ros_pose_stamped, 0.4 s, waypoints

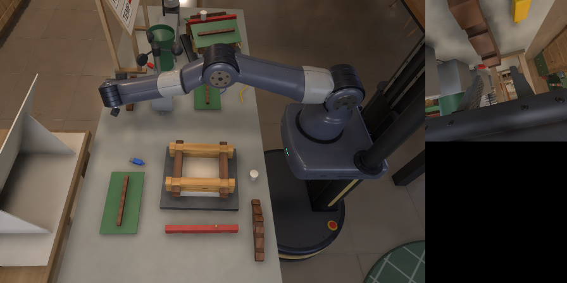R 739 -204 77, 2 -83 -56, 100 2 0, 47. Base. Camera 485 591 839, -6 -57 -82, -100 3 5
pose: {position: {x: 0.7388, y: -0.2038, z: 0.0768}, orientation: {x: 0.616, y: 0.631, z: -0.329, w: 0.337}}
gripper: {position: 0.0475}
base: {forward: 0.0000, left: 0.0000, turn_left: 0.000}

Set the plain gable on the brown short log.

pose: {position: {x: 0.7399, y: -0.2050, z: 0.0362}, orientation: {x: 0.616, y: 0.631, z: -0.329, w: 0.336}}
gripper: {position: 0.0386}
base: {forward: -0.0001, left: 0.0000, turn_left: 0.000}
